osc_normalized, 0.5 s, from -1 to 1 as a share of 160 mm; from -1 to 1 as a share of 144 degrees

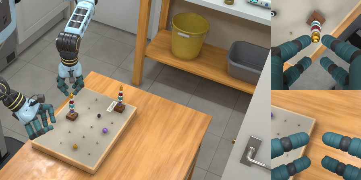R 526 -240 1102, 67 24 -70, 34 -94 0, 14, tips 19 -15 109, 19 15 109, -19 15 109, -19 -15 109. L 442 6 1048, 0 0 -100, -80 -60 0, 13, tips 19 15 132, 19 -14 131, -19 -14 131, -19 14 131. Base. Camera 1072 -954 2086, -27 70 -67, 90 42 8

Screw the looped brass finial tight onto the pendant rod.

[0.000, 0.000, 0.000, 0.000, 0.000, 0.000, 0.75, 0.000, 0.000, 0.000, 0.000, 0.000, 0.000, 0.000, 0.000, 0.000, 0.000, 0.000, 0.000, -0.026, -0.109, 0.003, -0.001, -0.002, 0.411, 0.77, 0.000, 0.000, 0.000, 0.000, 0.000, 0.000, 0.000, 0.000, 0.000, 0.000, 0.000, 0.000, 0.000, 0.000, 0.000]
